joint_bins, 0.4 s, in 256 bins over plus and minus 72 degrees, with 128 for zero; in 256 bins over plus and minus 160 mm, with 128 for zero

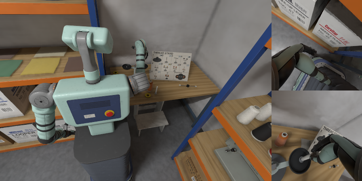R joints 50 21 20 91 34 -138 81, 567 -420 1023, 1 -1 -100, 61 -79 1, 9, tips 13 28 104, 20 45 105, 5 53 106. L joints -10 18 -5 53 94 -47 30, 195 262 505, 7 -90 -43, -42 -42 81, 81, tips 13 10 103, 18 -89 104, 3 -89 105. Torso joints 264. Base. Camera -460 -79 1657, 68 -19 -70, -21 -98 6

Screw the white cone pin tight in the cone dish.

120 146 133 125 184 148 54 64 128 124 128 128 135 128 128 131 128 128 128 128 128 128 128 128 255 128 128 128 128 128 128 128 128 128 128 128 128 128
